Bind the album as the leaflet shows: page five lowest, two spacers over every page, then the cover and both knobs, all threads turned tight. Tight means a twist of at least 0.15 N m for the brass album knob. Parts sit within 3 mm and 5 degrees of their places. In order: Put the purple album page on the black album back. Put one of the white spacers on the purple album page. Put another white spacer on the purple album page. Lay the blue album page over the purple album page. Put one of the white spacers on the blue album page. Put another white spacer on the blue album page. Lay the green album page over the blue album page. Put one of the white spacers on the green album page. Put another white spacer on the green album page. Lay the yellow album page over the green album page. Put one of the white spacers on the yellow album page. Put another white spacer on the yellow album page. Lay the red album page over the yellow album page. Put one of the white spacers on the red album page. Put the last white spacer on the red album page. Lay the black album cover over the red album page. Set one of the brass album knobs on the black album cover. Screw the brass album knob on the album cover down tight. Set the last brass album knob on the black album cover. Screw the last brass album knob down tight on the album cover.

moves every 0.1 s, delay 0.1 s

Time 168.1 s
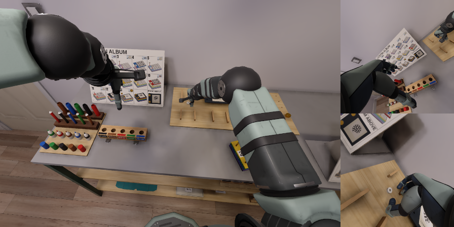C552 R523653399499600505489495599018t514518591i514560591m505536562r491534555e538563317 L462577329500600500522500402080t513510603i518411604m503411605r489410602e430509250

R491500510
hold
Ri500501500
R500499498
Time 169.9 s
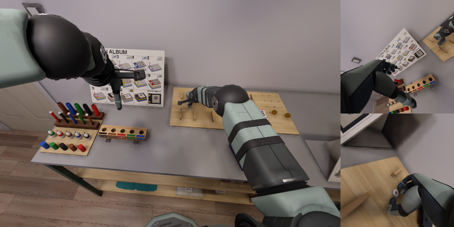C551 R525663403498600507491493599018t513518590i514561591m505537563r491534556e539575319 L462577329500600500522500402080t513510603i518411604m503411605r489410602e430509251

Rt501509501i500495500
Rt501502501i501495500
Ri501496500
Rt501500501
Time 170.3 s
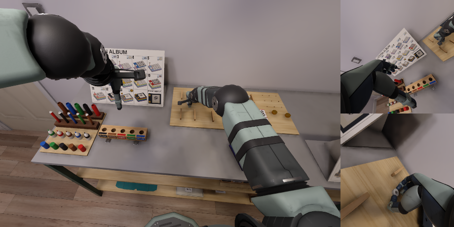C551 R525663403498600507491493599008t514525590i515554592m505537563r491534556e539575319 L462577330500600500522500402080t513510603i518411604m503411605r489410602e430509251

Rt500497500i500499499
Rt500500499i500498499m500500498r500500498
Rt500501499i500497498m500500497
Rt501502500r500500497
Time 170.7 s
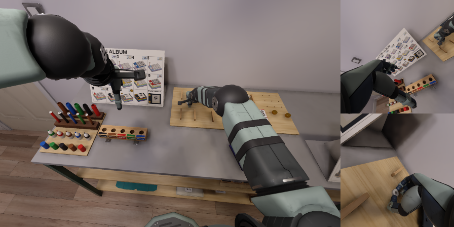C551 R525663403498600507491493599008t514524589i515552591m505537562r491534555e539575318 L462577329500600500522500402080t513510603i518411604m503411605r489410602e430509251

Rt501502501i500497500m500500497
Rr500500498
Rt501502500i501496499m500500497r500500498
hold
